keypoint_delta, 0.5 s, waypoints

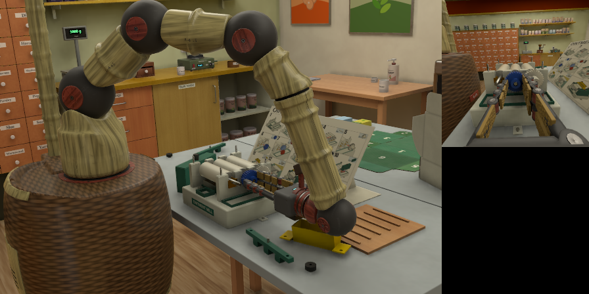R 67 443 1185, -55 0 83, 83 0 55, 33. Base. Camera 1254, -2 28 96, 100 6 0

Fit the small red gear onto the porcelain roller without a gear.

R510498485504500502497500497 B500500500
